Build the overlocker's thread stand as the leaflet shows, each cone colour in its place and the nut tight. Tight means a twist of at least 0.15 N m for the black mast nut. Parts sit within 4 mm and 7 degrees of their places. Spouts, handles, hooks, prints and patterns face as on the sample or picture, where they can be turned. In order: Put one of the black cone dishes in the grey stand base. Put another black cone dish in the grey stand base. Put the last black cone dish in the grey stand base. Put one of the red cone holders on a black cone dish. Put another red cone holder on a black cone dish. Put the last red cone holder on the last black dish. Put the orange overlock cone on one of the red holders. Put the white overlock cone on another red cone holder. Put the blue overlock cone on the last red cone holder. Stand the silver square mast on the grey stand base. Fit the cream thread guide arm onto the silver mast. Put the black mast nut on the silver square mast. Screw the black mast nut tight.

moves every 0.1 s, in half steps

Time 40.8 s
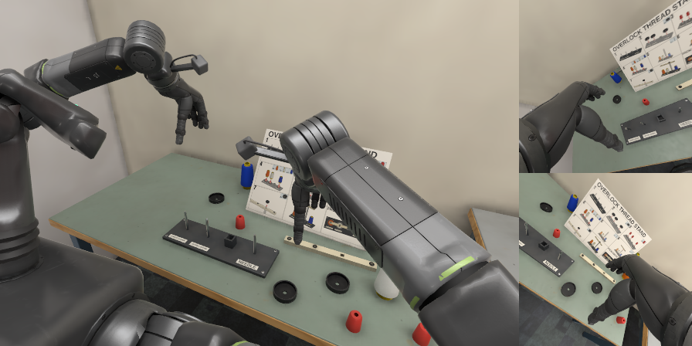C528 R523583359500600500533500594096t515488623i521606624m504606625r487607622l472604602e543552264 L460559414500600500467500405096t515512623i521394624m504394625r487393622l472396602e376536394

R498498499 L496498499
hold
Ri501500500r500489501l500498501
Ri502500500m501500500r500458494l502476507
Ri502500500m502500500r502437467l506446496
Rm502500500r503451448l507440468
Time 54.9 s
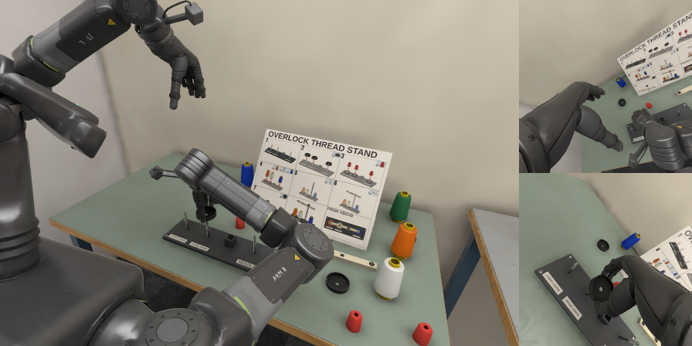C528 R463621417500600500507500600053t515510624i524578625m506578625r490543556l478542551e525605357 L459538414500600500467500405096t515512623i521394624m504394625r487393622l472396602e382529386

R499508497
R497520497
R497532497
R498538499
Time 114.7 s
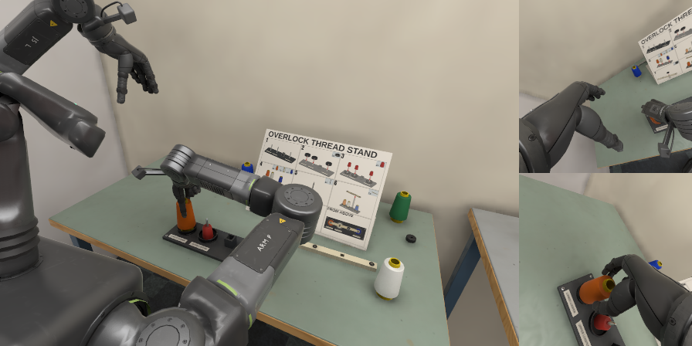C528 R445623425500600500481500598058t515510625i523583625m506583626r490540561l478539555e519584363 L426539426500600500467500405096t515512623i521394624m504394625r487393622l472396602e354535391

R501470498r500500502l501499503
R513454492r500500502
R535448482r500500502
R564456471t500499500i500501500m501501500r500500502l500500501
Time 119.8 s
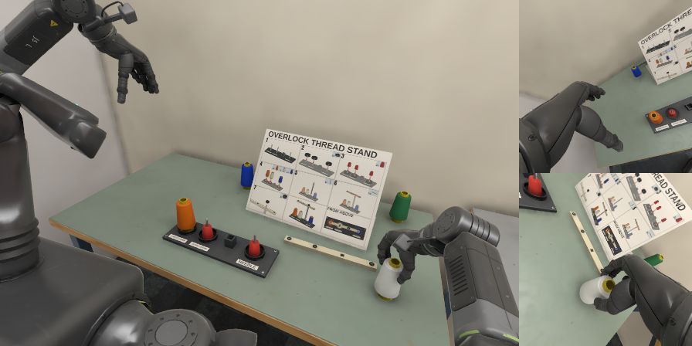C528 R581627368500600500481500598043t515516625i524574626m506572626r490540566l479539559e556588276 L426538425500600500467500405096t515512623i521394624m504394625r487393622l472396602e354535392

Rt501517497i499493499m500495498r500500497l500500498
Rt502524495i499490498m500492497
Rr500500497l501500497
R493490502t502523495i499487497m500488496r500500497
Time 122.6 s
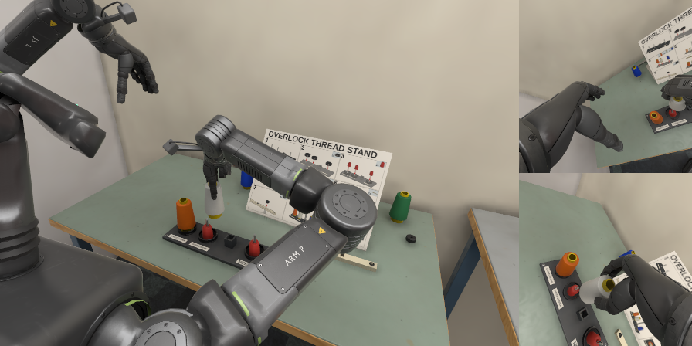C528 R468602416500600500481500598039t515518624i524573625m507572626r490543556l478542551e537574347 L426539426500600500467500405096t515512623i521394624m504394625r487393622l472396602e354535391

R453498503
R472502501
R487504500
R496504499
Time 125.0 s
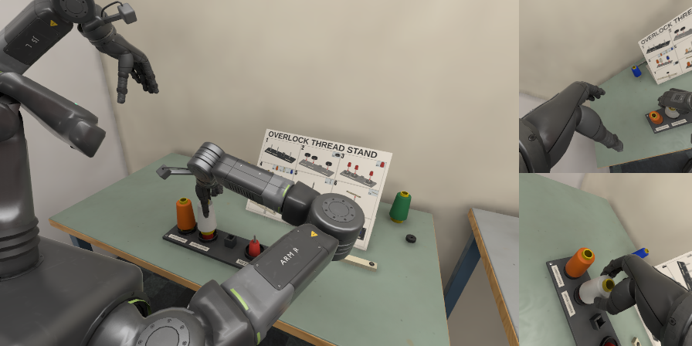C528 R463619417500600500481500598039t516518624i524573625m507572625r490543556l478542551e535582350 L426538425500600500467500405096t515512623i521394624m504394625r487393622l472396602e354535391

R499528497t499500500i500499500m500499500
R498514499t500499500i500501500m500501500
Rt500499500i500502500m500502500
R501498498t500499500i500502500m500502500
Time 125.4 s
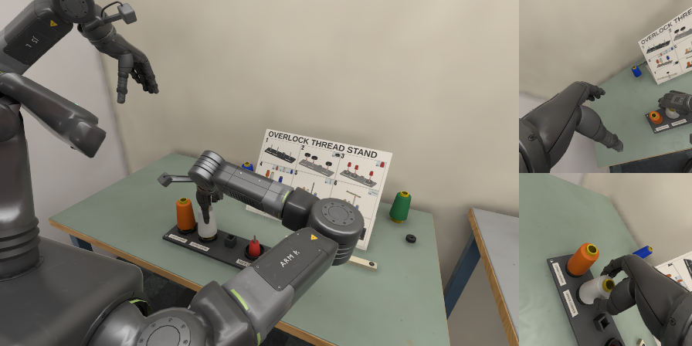C528 R463623417500600500481500598044t516516625i524575626m507574626r490543556l478542551e535584350 L426538425500600500467500405096t515512623i521394624m504394625r487393622l472396602e354535391

Rt500498500i500503500m500503500
Rt500493500i500508500m500509500r500498504l500499503
Rt500495500r500499504
Rr500498507l501498506
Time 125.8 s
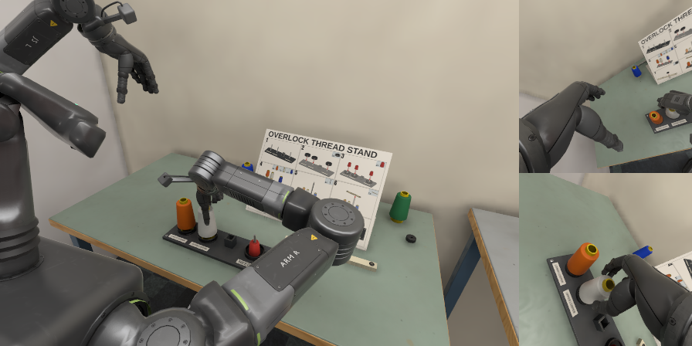C528 R463623417500600500481500598057t516510625i524582626m507582626r490542559l478541554e535584350 L426538425500600500467500405096t515512623i521394624m504394625r487393622l472396602e354535391

R499496497t499500500
R499482497r500501503l500500503
R497464495r500500502l500500502
R492444479r500500502
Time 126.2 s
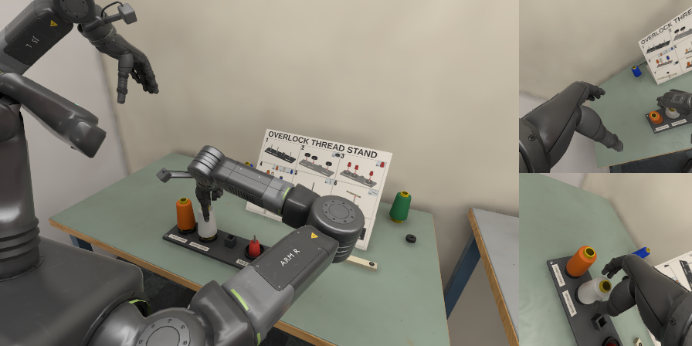C528 R463618416500600500481500598058t515511625i524583626m507583626r490541564l478540558e535582350 L426539425500600500467500405096t515512623i521394624m504394625r487393622l472396602e354535391

R487434458r500499502
R481432443l501500501
R479440441
R484454453e497468495
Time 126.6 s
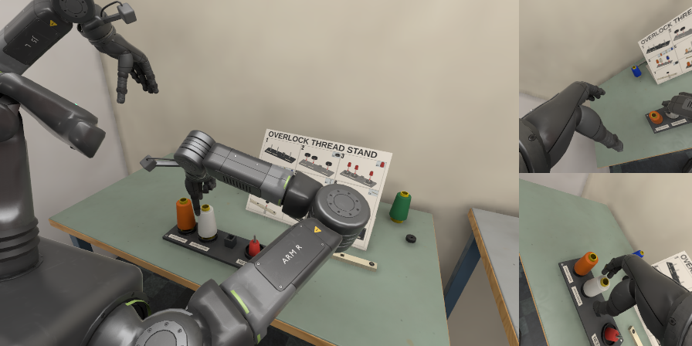C528 R459606405500600501481499598058t515511625i524583626m507583626r490540566l479539559e535576349 L426538425500600500467500405096t515512623i521394624m504394625r487393622l472396602e354535391

R488466467e497472495
R494482481
hold
hold
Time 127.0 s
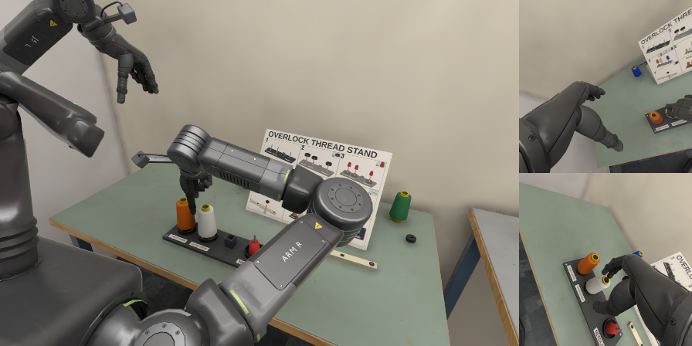C528 R458603402500600500481500598058t515511625i524583626m507583626r490540566l479539559e535572348 L426539425500600500467500405096t515512623i521394624m504394625r487393622l472396602e354535391

hold
hold
B503501504
B511503515
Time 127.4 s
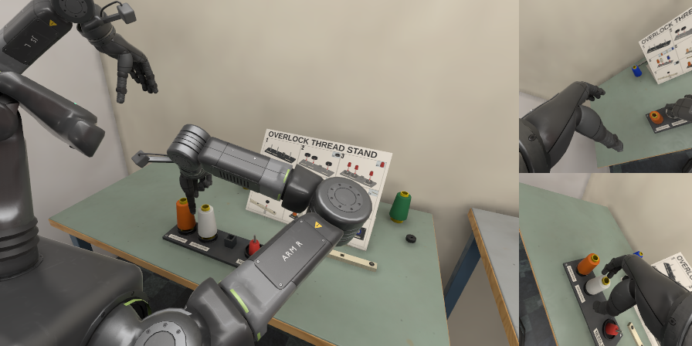C528 R458603403500600500480500598058t515511625i524583626m507583626r490540566l479539559e535572349 L425538426500600500468500405096t515512623i521394624m504394625r487393622l472396602e354535392

B523505531
B535509546
B545512558
B551514566
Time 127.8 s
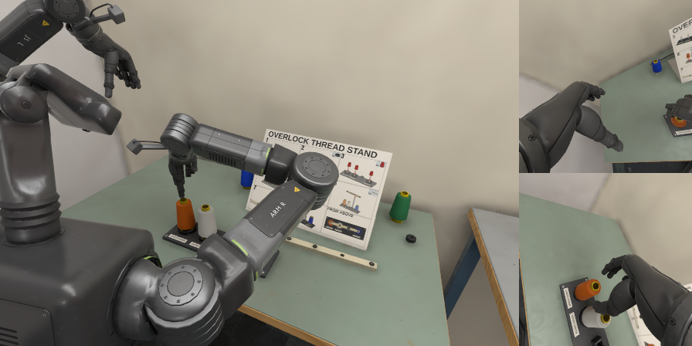C528 R442603424499600500467500594058t515511625i524583626m507583626r490540566l479539559e528572377 L407539442500600500482500402096t515512623i521394624m504394625r487393622l472396602e343535397

B553515571
R497496497501500498500 B552515570
R498494493 B548513564
B542511556
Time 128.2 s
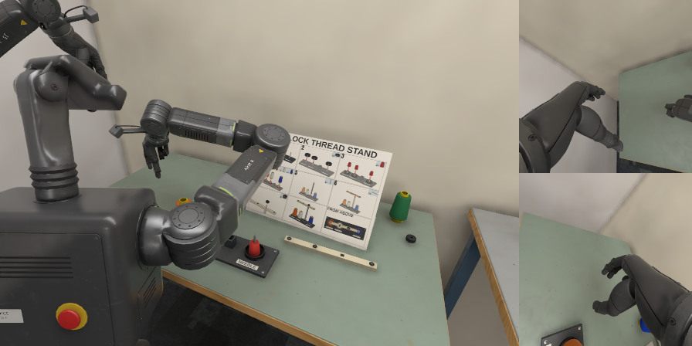C528 R416603450500600500448500586058t515511625i524583626m507583626r490540566l479539559e509572421 L378539460500600500502500400096t515512623i521394624m504394625r487393622l472396602e324535403

B532509543
B521506529
B509502512
hold
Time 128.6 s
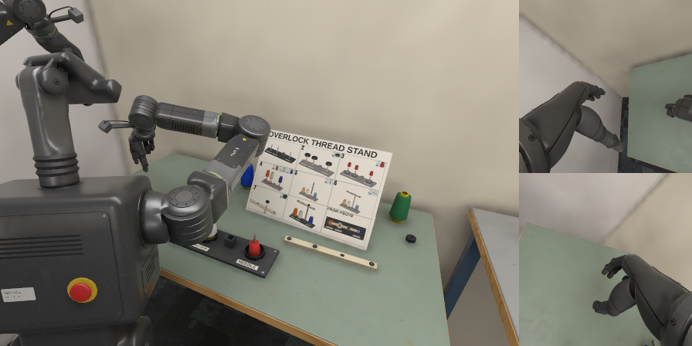C528 R405603457501600500443500582058t515511625i524583626m507583626r490540566l479539559e497571439 L366539465501600500509500400096t515512623i521394624m504394625r487393622l472396602e314535404

hold
hold
hold
hold
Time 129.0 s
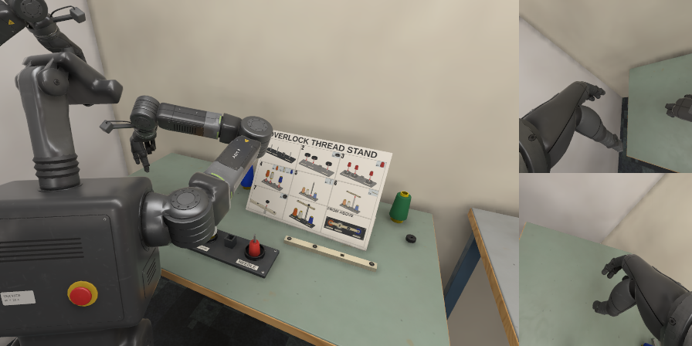C528 R406603457500600500443500582058t515511625i524583626m507583626r490540566l479539559e498572438 L367539465500600500509500400096t515512623i521394624m504394625r487393622l472396602e315535404

hold
hold
hold
hold
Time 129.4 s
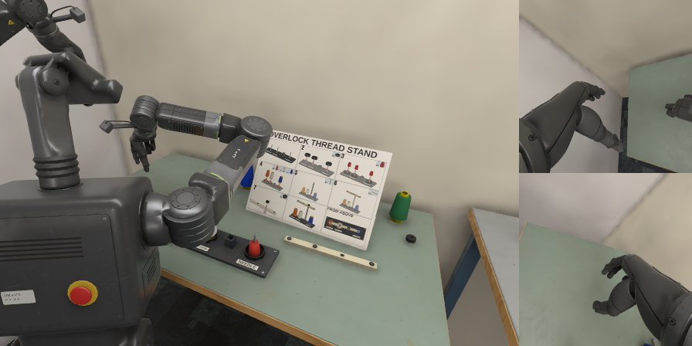C528 R406603457500600500443500582058t515511625i524583626m507583626r490540566l479539559e497572438 L367538464500600500509500400096t515512623i521394624m504394625r487393622l472396602e315535404

hold
R517500506500506500500t500499500i500501500m500501500
R535502514500512500500
R561504524500518500500
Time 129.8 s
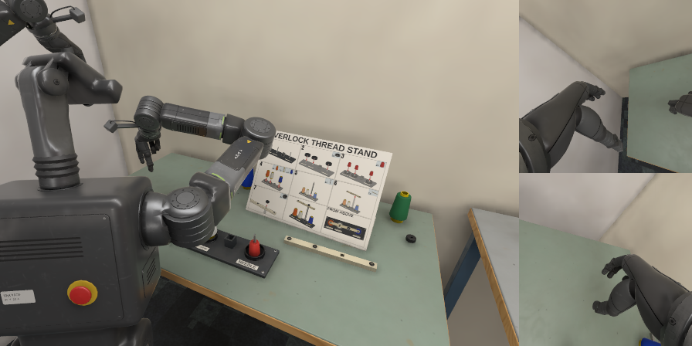C528 R410603459500600500447500585059t515510625i524584626m507584626r490540566l479539559e500572437 L367539465500600500509500400096t515512623i521394624m504394625r487393622l472396602e315535404

R579506534500524500500
R596508542500530500500
R601508544500532500500e564512460
R603508544500532500500e560508457
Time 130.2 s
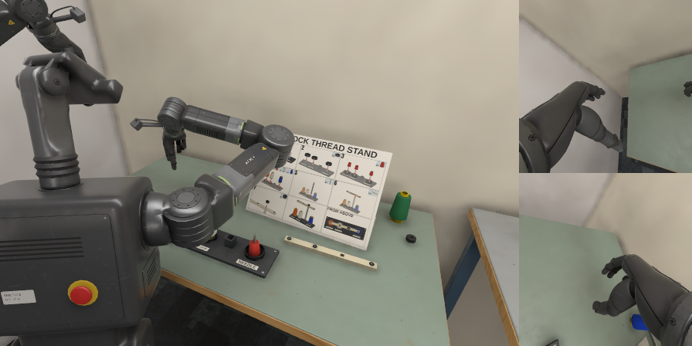C528 R430605468500600500466500594059t515510625i524584626m507584626r490540566l479539559e513575431 L367538465500600500509500400096t515512623i521394624m504394625r487393622l472396602e315535404

R601508544500532500500
R603508544501532498500
R601510544501532498500
R603510546500534500500
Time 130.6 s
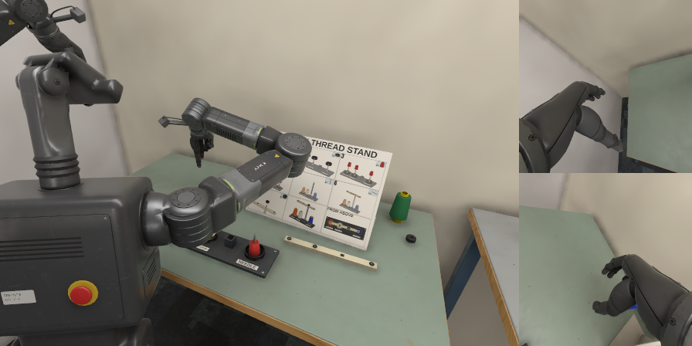C528 R451608477500600500488500599059t515510625i524584626m507584626r490540566l479539559e523578422 L367538465500600500509500400096t515512623i521394624m504394625r487393622l472396602e315535404

R603510546500532500500
R601510544501532498500e530508468
R601512544501532498500e524504472
R600512543500534500500
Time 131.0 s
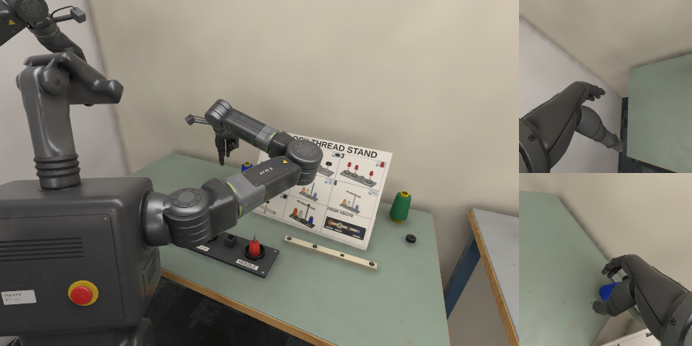C528 R472611487500600499511501599059t515510625i524584626m507584626r490540566l479539559e530580415 L367538465500600500509500400096t515512623i521394624m504394625r487393622l472396602e315535404

R599512545502532501500
R584512538503528499500
R568512529501522498500
R546510519501516498500
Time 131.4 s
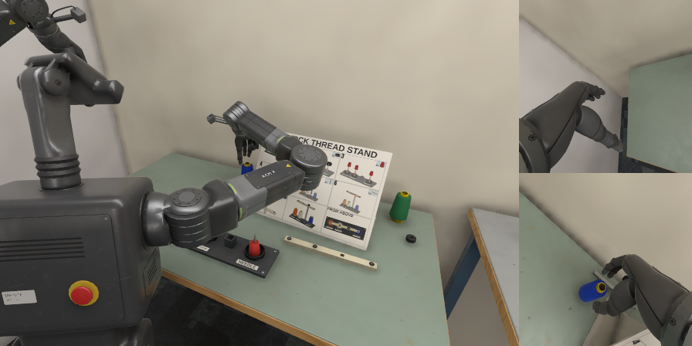C528 R489614495500600499530501595059t515510625i524584626m507584626r490540566l479539559e532582412 L367538465500600500509500400096t515512623i521394624m504394625r487393622l472396602e315535404

R528508511501510498500
R511506504
R506504502500504500500
hold
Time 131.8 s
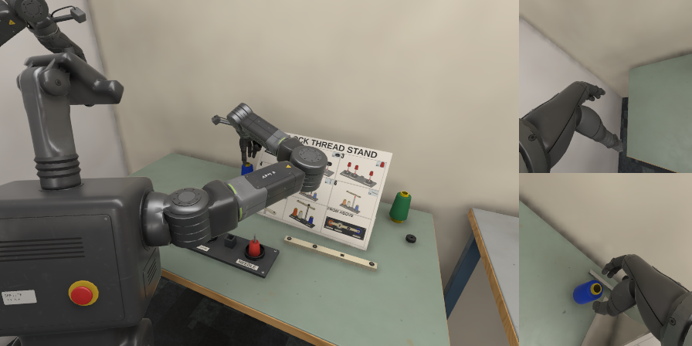C528 R492616496500600499534501594059t515510625i524584626m507584626r490540566l479539559e532583412 L367538465500600500509500400096t515512623i521394624m504394625r487393622l472396602e315535404

hold
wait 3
R496496499
R494496498
hold
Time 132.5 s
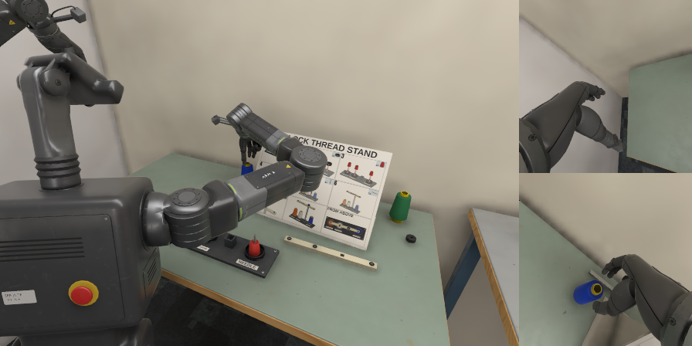C528 R492615496500600500534500594059t515510625i524584626m507584626r490540566l479539559e532583412 L367538465500600500509500400096t515512623i521394624m504394625r487393622l472396602e315535404

hold
R499496497
hold
R499498497
R497510497
R494526498503498499500t500503500i500497500m500497500
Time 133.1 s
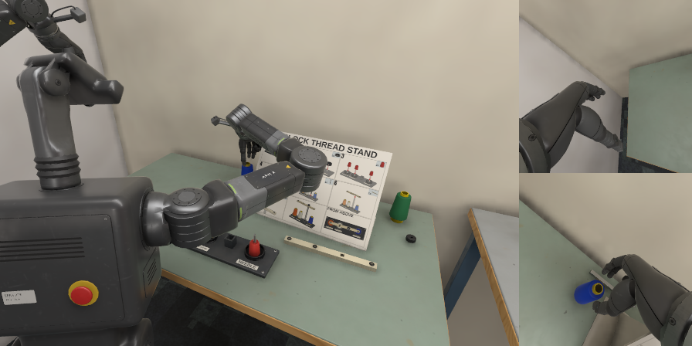C528 R491617496500600500534500594059t515510625i524584626m507584626r490540566l479539559e532583412 L367538465500600500509500400096t515512623i521394624m504394625r487393622l472396602e315535404

R496540499t500505500i500495500m500495500
R499544497m500495500e504508495
R499538497t500504500i500495500m500494500
R497524497t500504500i500495500m500494500
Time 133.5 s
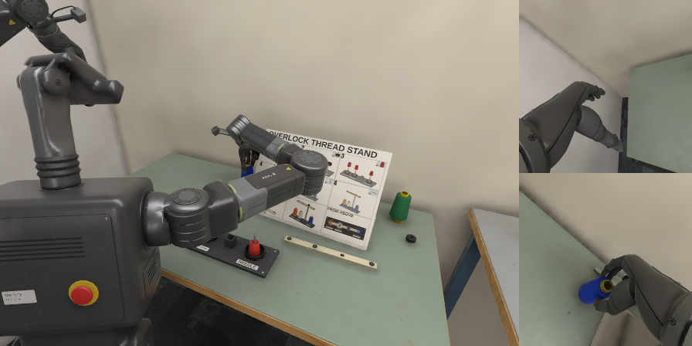C528 R491626496500600501533499594047t515515625i524577626m507577626r490540566l479539559e533585411 L367538465500600500509500400096t515512623i521394624m504394625r487393622l472396602e315535404

R499512497500502500500t500504500i500494500m500494500
Rt500504500i500494500m500494500
Rt500499500i500494500m500499500
Rt501508498i499497499m500496498
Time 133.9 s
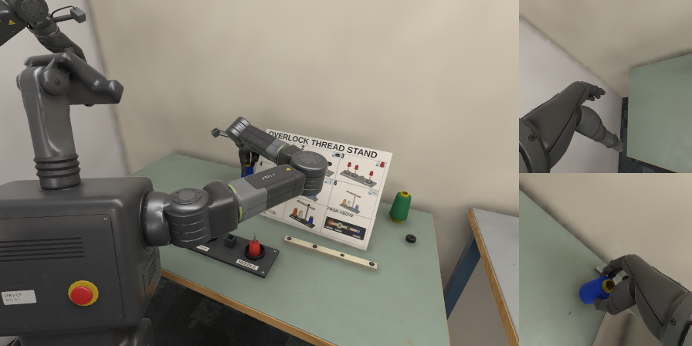C528 R491627496500600501534499594043t515515625i524572626m507573626r490540566l479539559e533586411 L367538465500600500509500400096t515512623i521394624m504394625r487393622l472396602e315535404

Rt501517497i499494498m499493497r500500497l500500498
Rt502521496i499493498m499492497
Rt501522496i499491498m500491497r500500497l501500497
R498488499i499490498m500490497r500500497
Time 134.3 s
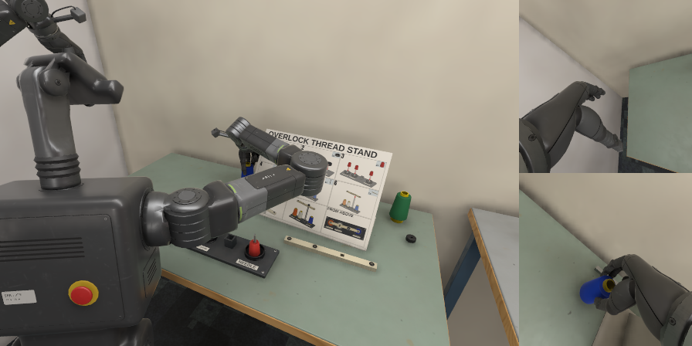C528 R491627496500600500534500594040t515518624i524573625m506573625r490540563l479539556e533586411 L367538465500600500509500400096t515512623i521394624m504394625r487393622l472396602e315535404

R499470497l501501498
R497446497500492500500t501518497i499492499m500491498r500500497l500500498
R497426497500478500500t501515497i499494499m500493498l500500498
R496414492500468500500t501516497i499493499r500501497l500500498
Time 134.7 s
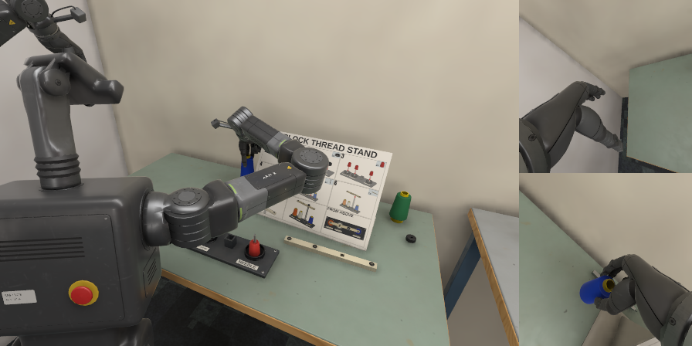C528 R491616496500600500524500597040t515518624i524573625m506573625r490540559l479540554e533584411 L367538465500600500509500400096t515512623i521394624m504394625r487393622l472396602e315535404

R494408485500464500500t501518496i499491498m500491497l500501498
R491414470500462500500t501520496i498490498m500490497r500501498l500501498
R486424453500460500500t502521496r500501498
R481440437500460500500l500501499e520486464
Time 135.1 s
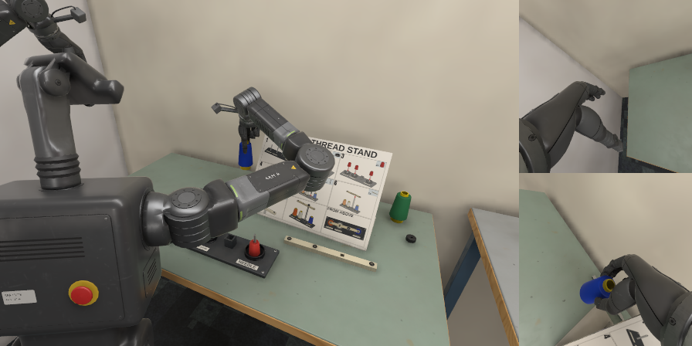C528 R489600489500600500497500600040t515518624i524573625m507573625r490542557l478541552e535580408 L367538465500600500509500400096t515512623i521394624m504394625r487393622l472396602e315535404

R478456425500460500500t502521495r500501499
R477472417500460500500
R476486412500462500500
R476496412499462502500
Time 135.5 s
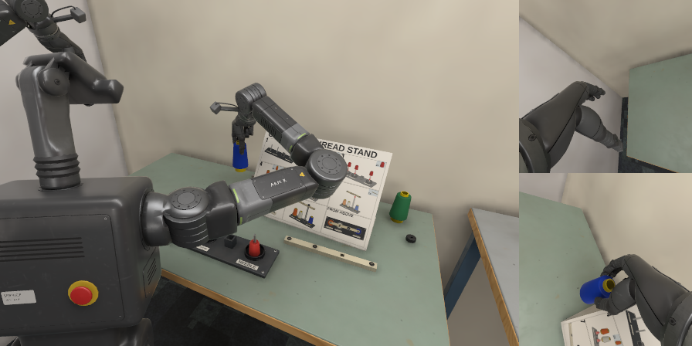C528 R485595472500600501470499595040t515518624i524573625m507573625r490542556l478542551e540580398 L367538465500600500509500400096t515512623i521394624m504394625r487393622l472396602e315535404

R478500413499462502500
R481502410497460501500
R486504409498460499500
R492504409498462499500
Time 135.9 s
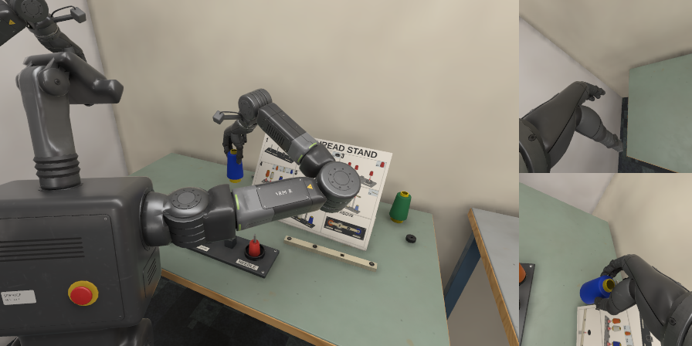C528 R482596454500600501444499583040t515518624i524573625m507573625r490542556l478542551e544582387 L367538465500600500509500400096t515512623i521394624m504394625r487393622l472396602e315535404

R500504410500462500500
R506502410499460502500
R510502411497460501500
R517502411497460501500
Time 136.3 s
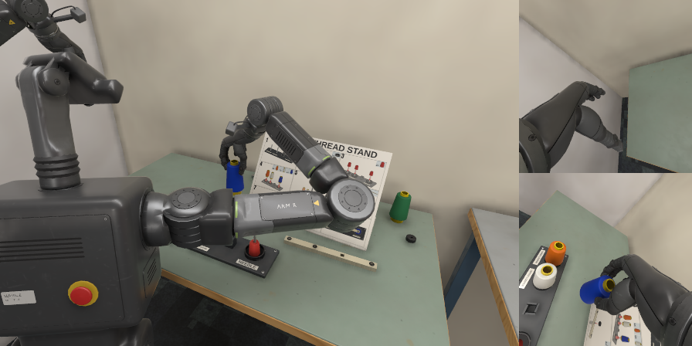C528 R483597436500600501424499565040t515518624i524573625m507573625r490542556l478542551e547585372 L367538464500600500509500400096t515512623i521394624m504394625r487393622l472396602e315535404

R522504413498462499500e504520430
R529504413498462499500e500526430
R532504416498462499500
R534504416498460499500
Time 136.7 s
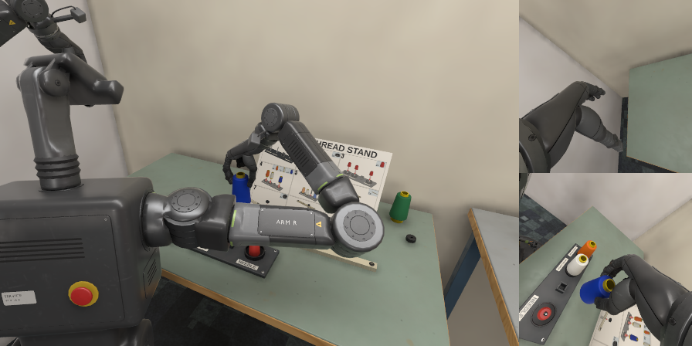C528 R490598419500600501409499541040t515518624i524573625m507573625r490542556l478542551e547589357 L367538465500600500509500400096t515512623i521394624m504394625r487393622l472396602e315535404

R534504416498460499500
R533508418497462501500
R533512425497464501500e487526449
R526512441498472499500e489524463
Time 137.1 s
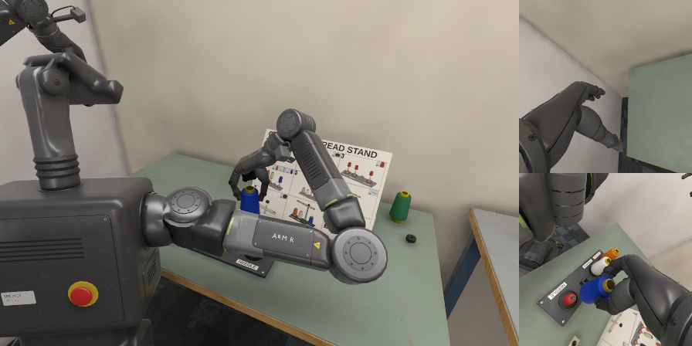C528 R496600403499600501401499516040t515518624i524573625m507573625r490542556l478542551e545594345 L367538464500600500509500400096t515512623i521394624m504394625r487393622l472396602e315535404

R518512459498480499500
R510512476496488499500
R504508489498492499500
R502504494
